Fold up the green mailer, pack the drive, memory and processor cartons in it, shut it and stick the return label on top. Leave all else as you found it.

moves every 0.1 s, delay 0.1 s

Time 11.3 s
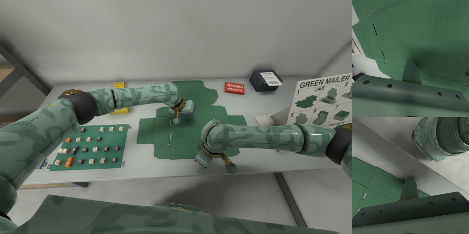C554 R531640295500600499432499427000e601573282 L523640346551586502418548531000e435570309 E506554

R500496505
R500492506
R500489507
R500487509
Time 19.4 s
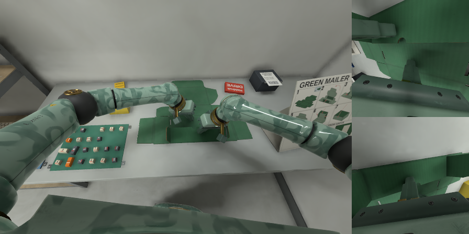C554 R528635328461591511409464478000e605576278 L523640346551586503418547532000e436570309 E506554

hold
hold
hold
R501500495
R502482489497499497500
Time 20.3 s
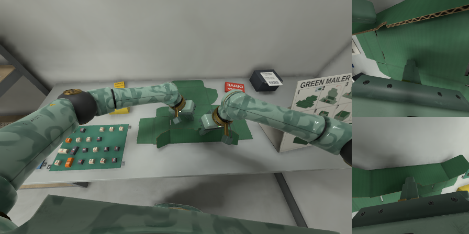C554 R529626320468594508409472469000e608570278 L522639346551586502418548531000e435570309 E506554

R509487480499495482500 L499487498
R514485490498516486515 L498466497500501502510
R514486496498516489500 L490459492502505504507e484470509
R513489498499505491505 L480468484503511507500
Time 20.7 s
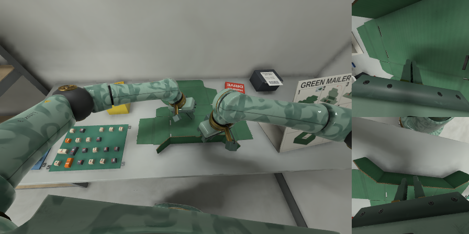C554 R533621310491599505407494463017e605561284 L522632345550587502417546532010e433566310 E506554

R511494500500488493500 L469479476505516511506
R509499502501474496504e503503497 L460487469506521514512
R509501503501468497500e505508494 L457489466506523516500
R509501503501466498505 L458490465506523516504
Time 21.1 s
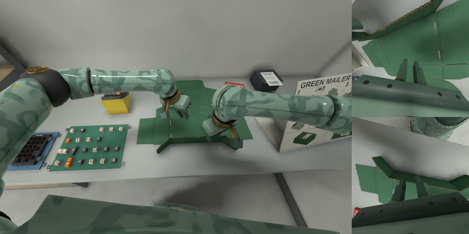C554 R538618311501600505414503450026e605558285 L509622335536593499421531553016e422555311 E506554

R508501503501466498500 L464492464506525515500
R508501503501466497505 L472495461504527513500
R508501504502467497500 L486499457500531510500
R508501504502467498504 L499502452497535508500
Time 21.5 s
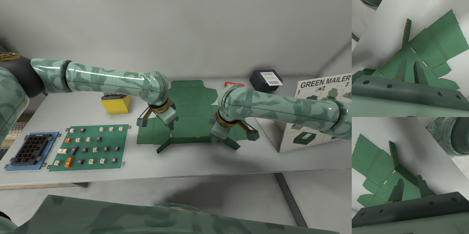C554 R541618312501600507450507413036e608560283 L494618320516599499443510581020e415547311 E506554

R509501503501466498500 L506503450497536507500
R508501503501469498500 L507503454497534506500
R504500502501481499500 L504502471497521504500
R501500500
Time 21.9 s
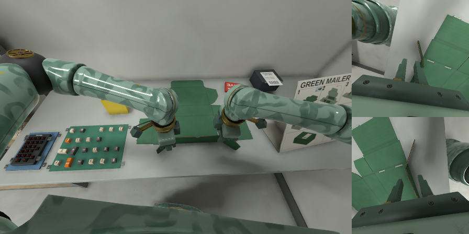C554 R545618314500600510498510401040e611562280 L495620299503600491490509599020e423547313 E506554

hold
L499500500500500500500
hold
hold
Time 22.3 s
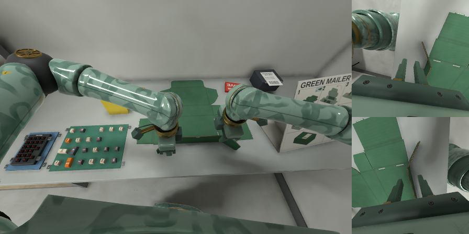C554 R545618314499599510504510401040e611562279 L495620297501599490496510599020e425547313 E506554

hold
R500513501 L500516499
R501526502500500500503 L500533499
R502531502 L500539500
R502529502501500500460 L500535500
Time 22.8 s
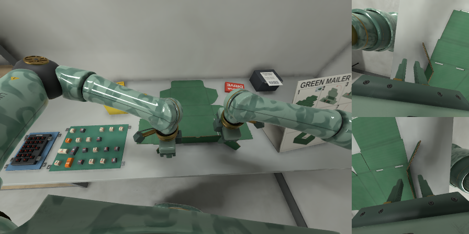C554 R545624315499599510504510401043e611565278 L495627297501599489496511599020e425552313 E506554

R501517501501500500460 L500521499
R500505500500500500474 L500507499
hold
L498499500500500500503
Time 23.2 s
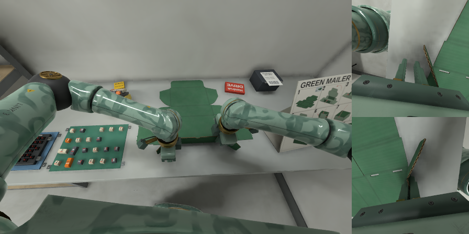C554 R546632316500599510504510401002e609570277 L495637297501599489496511599020e426559311 E506554

L487499504501500500500
L476500510502500500510
L476500517504500500500
L482500522506500501510
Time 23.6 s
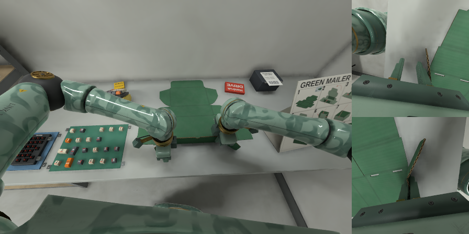C554 R546632316500599510503510401003e609570277 L490637299501600491496509600033e420558310 E506554

L491499524507500501500
L501499525507500500507
L512500523506500500500
L520500519505500500500
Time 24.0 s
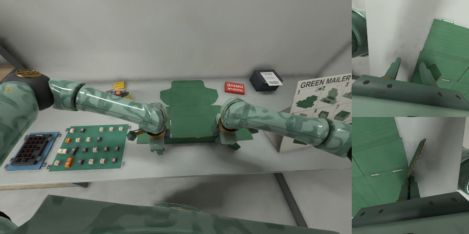C554 R546632316500599510503510401003e610570277 L485637309500600501496499600049e417556309 E506554

L524499514
L526499508
L526500500
L524499495501500500481
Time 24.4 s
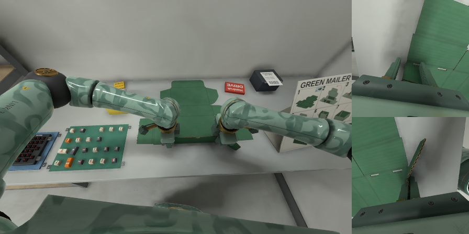C554 R546632316500599510503510401003e610570277 L495637316500600505496495600049e427557312 E506554

R499500499500499500500 L518497494504500500500
L511496495505500500460
L505497497504500500476
hold
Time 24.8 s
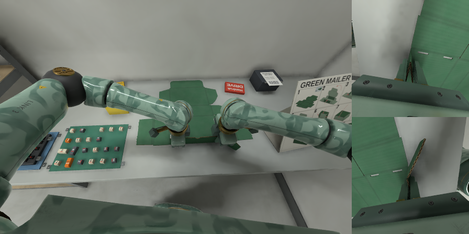C554 R546632316499599510504510401003e609570277 L503636314499600509496491600009e435557313 E506554

hold
L501498500500500499540
L501498500500500499540
L500499500500501500540
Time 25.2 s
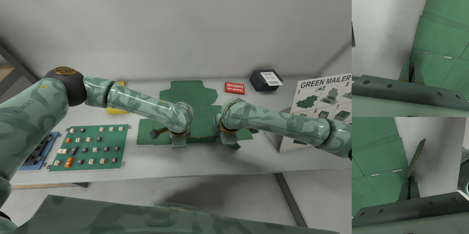C554 R546632316499599510504510401003e610570277 L503636314500599510495490599016e435557313 E506554

R500500500 L500500500500501500540
L500500500500500500540
L500500500500500500516
hold
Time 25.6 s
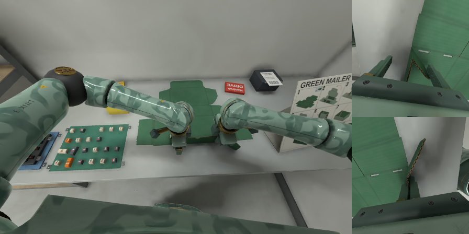C554 R546632316500599510504510401003e609570277 L504636314500599510496490599092e435557313 E506554

hold
L500499502
L502496518
L504493531
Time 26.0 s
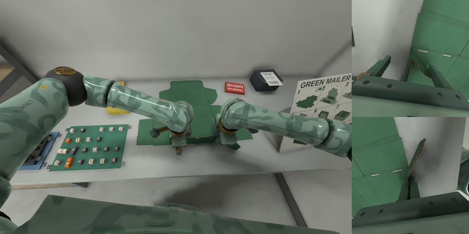C554 R546632316500599510504510401003e609570277 L504635315500599510496490599100e435557313 E506554

L504493522
L502496504500500500460
L500500482501500500460
L500503468501500500460
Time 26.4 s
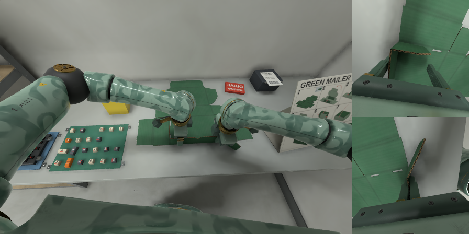C554 R546632316500599510504510401003e609570277 L505633321500599510496490599077e436555313 E506554

L500502476500500500460
L500500491499500500460
L499500499499500500476
hold
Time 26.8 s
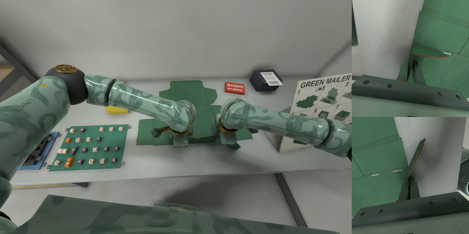C554 R546632316500599510504510401003e609570277 L505634313500599510496490599003e436556313 E506554

hold
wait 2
R500500499500499500517
hold
L500500500
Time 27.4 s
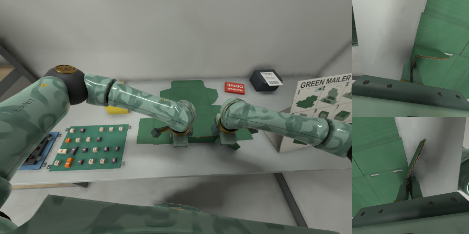C554 R546632316500599510503510401020e609570277 L505634314500599510497490599003e436556313 E506554

hold
R500487499
R500465497
R506459488497500500500
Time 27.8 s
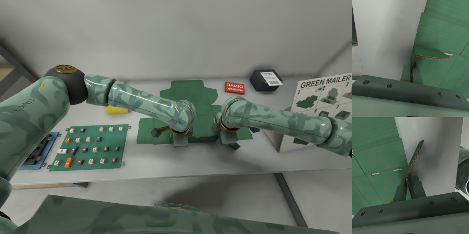C554 R546628315499599510504510401020e610569277 L505634314500599510496490599003e436556313 E506554

R515472475490500499500
R520492468486500499500
R520511469486500499500
R515528477489500499500e507515485
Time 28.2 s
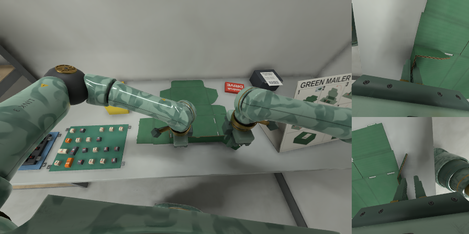C554 R552619305500600497504497400020e616560276 L505634314500599510496490599003e436556313 E506554

R507543489
R508539500499500500503
R517519507501500500500
R523503515503500500510
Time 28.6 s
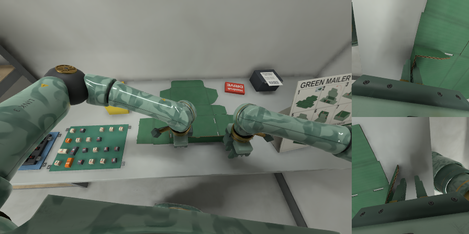C554 R557635301500599489504489401023e617568270 L505634313500599510496490599003e436556313 E506554

R520500522506500500500
R511500525507500501510
R502499525507500500500
R492499523507500500508
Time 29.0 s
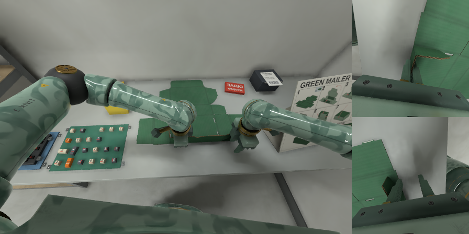C554 R564635311500600497504497400042e619567267 L505634314500599510496490599003e436556313 E506554

R482499520506500500500
R475499515504500500500
R473499509
R473499501501500500500
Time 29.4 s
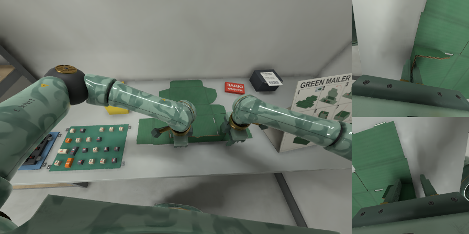C554 R556635319500600504504504400050e614569273 L505634314500599510496490599003e436556313 E506554

R474499495
R479498493502500500480
R486497493505500501500
R493497495505500501460
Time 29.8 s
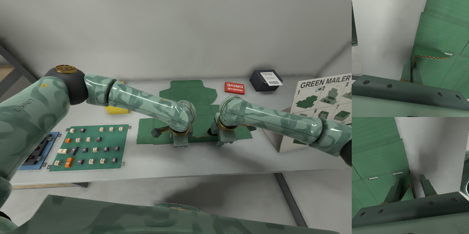C554 R546634317500600507504507400034e608571277 L505634313500599510496490599003e437556313 E506554

R497498498502500500476
R499499499
R499499499500499500500
R499499499500499500497
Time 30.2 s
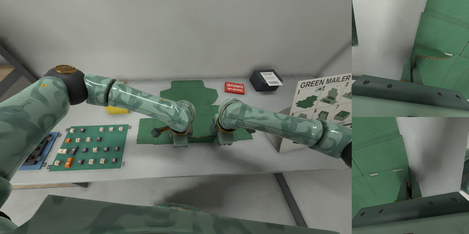C554 R545634317500599511503510401008e608572277 L505634313500600510497490599003e436556313 E506554

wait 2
R500499499500499500540
R500499499500499500540
R500499499500499500540
R499499499500499500540
R499499499500499500540
R500500500500499500540
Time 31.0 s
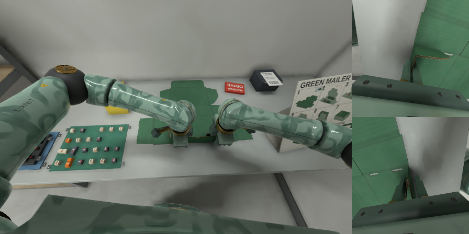C554 R545634317500599511504511401040e608572277 L505634314500599510497490599003e436556313 E506554

R501500500500500500522
hold
R500492508498500500520 L500500500498499500500
R499480524495500500500 L500500499495499500500
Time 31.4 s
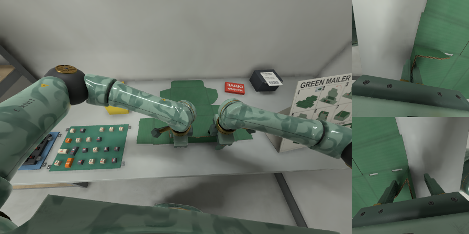C554 R545633317500599510504510401084e608572277 L505634314500600510496490599003e436556313 E506554

R498468526495500500500 L500500499494500500500
R499460512
R500466500 L500500499499500500527
R501483498
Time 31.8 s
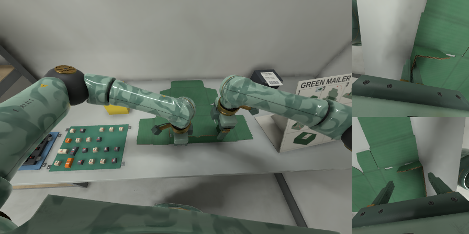C554 R545619324500600505504505400090e606564283 L505634313500600503496497600005e436556313 E506554

hold
hold
R501500506500505500483 L500488499501500500500
R504498518499515500500 L500468498
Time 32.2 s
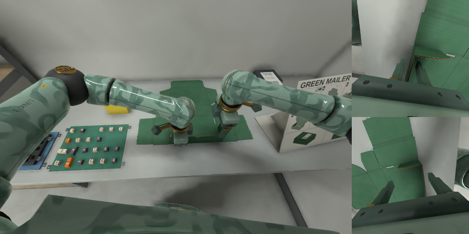C554 R545617325500600505503505400090e606561284 L505634313500600503496497600030e436556313 E506554

R507497527498522500467 L495460500501497500494
R507498530498524500500 L488465506500492500500
R507498529498524501484 L478476515498485500486
R507497529499524500500 L468488523496477499500
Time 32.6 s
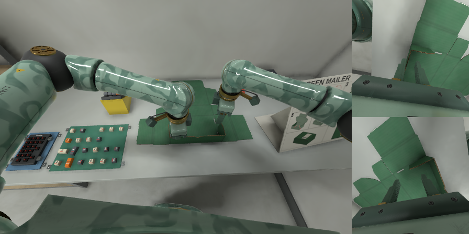C554 R548616336500600501471501404043e602559288 L502619315500600504487496599012e432546315 E506554

R502502527499525501491 L467499529496471499500
R493510522498528502500 L472510532498468500500
R487516518498530503490 L477517533499466500500
R485518517499530503500 L479518534500465500500
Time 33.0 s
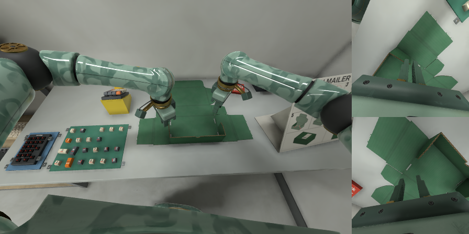C554 R547619347497600498435497424021e595558292 L489620328500600500445500584010e421543313 E506554

R484518517499530503491 L478517535501465500496
R484517518499531504500 L478518534501465500500
R485517518499531504494 L478518534500464500495
R485517517499530503500 L478518534500465500500
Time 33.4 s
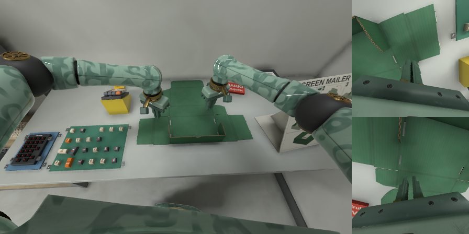C554 R540627356491600497408490462002e583561296 L479628344500600500410500543000e419547312 E506554

R487518514500526503495 L481518530501468500500
R491519510500518502500 L484518525501474500500
R495520506500510501500 L490520517501483500500
R498521502 L496521507501492500500
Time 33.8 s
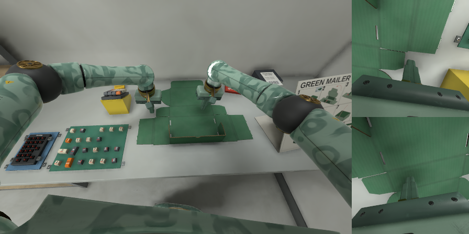C554 R536635361486599498401486495000e572564297 L471637356500600499400500500000e421552311 E506554

R499517500 L500517501
R500507500
R500499499500500500500 L500503500500500500510
L500501501499500500505
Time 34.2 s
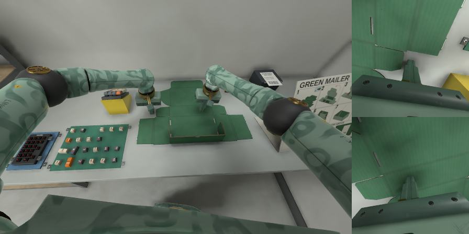C554 R535639362486599499401486496000e567566297 L471641357500600500400500496002e423555312 E506554

L500499500500500500500
hold
hold
hold
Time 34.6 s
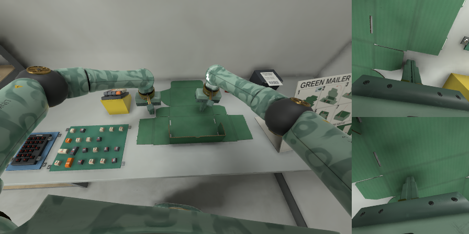C554 R535639362486599499401486496000e568566297 L470641357500600500400500495000e423555311 E506554

R500502499 L500501500
R501504499 L500502500
R501506499 L500503500
R501508499 L500505500
hold
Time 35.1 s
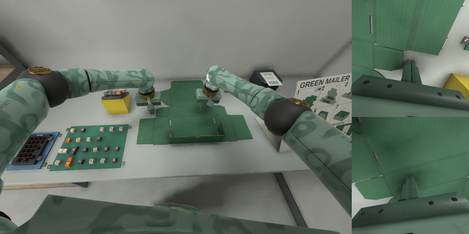C554 R535639362486599500401486496000e568566297 L470641358500600500400500495000e423556312 E506554

hold
R501509499 L505502500
R501510499 L510500500500501500500
L511499500
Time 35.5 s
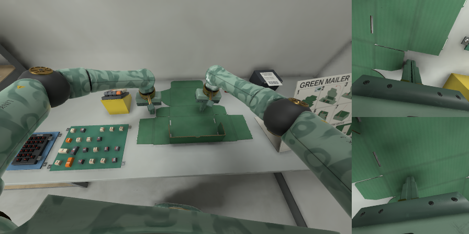C554 R535639362486599499401486496000e567566298 L472641358500600500400500495000e424556312 E506554

L508499502
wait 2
R500510499 L504500501
hold
L504496501
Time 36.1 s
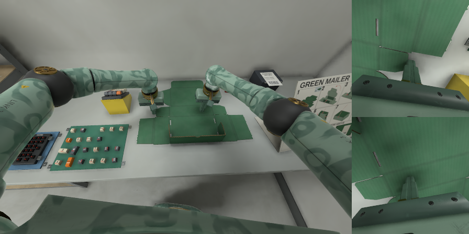C554 R535639362486599499401486496000e567566298 L474641358499600500400499496000e426556313 E506554

L505492501500500498500
L507490501500500493500
L508489501501500488500
L510488501501500485500
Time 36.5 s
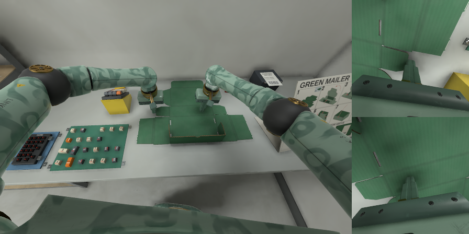C554 R535639362486599499401486496000e567566298 L474638358503600500400503496000e424555312 E506554

L512488501500501484500
L515488502500501484500
L517489502501500487500
L520492501500500492500
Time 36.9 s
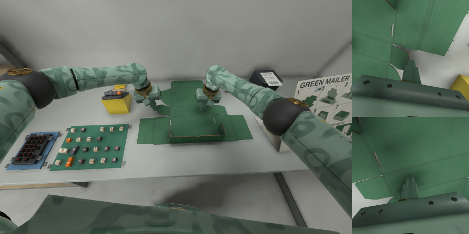C554 R536639363487599500401487496000e567566298 L477633358524597501403524496000e415555310 E506554

L524494501
L527497501499500501500
L525497502500500505500
L526499502500500507500
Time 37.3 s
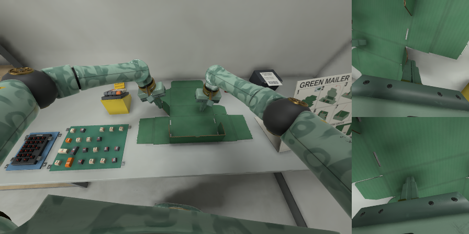C554 R535639362486599499401486496000e567566297 L485629358529596501404529496000e418555311 E506554

L529504503500500506500
L528513502500500504500
L525520502
L525523502
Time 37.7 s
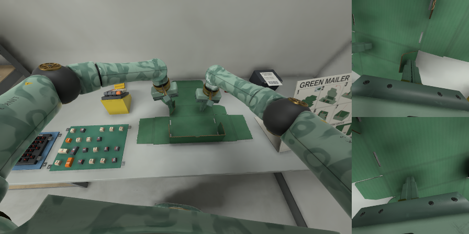C554 R535639362486599499401486496000e567566298 L497631359521598501402521496000e432555314 E506554

L525522502
L517515502
L505505501
L491494501e487492503
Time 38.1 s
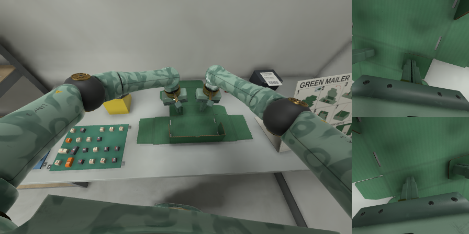C554 R535639363486599500401486496000e567566298 L506639359520598501402520496001e444561313 E506554

L480484500e472485504
L474479500e467484503
L476481500e472486501
L486489501
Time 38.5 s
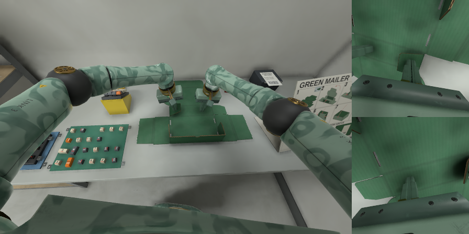C554 R535639363486599499401486496000e567566298 L499633359521598502402521496000e435556314 E506554

L495496501
L499500501499500500500
hold
hold
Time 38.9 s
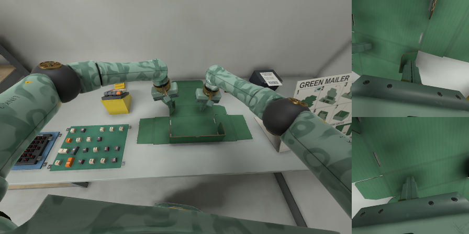C554 R535639362486599499401486496000e567566298 L496630358521598501402521496000e431554314 E506554

R501500499 L512483504
R503491498 L523469506
R513485499 L524479503500500501500
R524485499 L519499499500500502500
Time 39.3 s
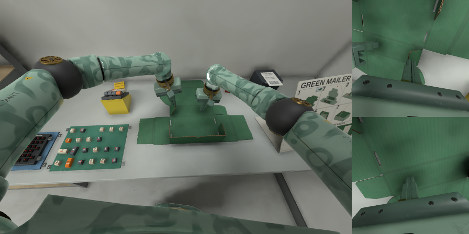C554 R536638361486599499401486496000e570566296 L501623359521598501402521496000e435550314 E506554

R528488500 L516509500500500502500
R528491501 L514511501500500502500
R530494501500500499500 L509512500500500502500
R534496501500500497500 L503514499500500502500
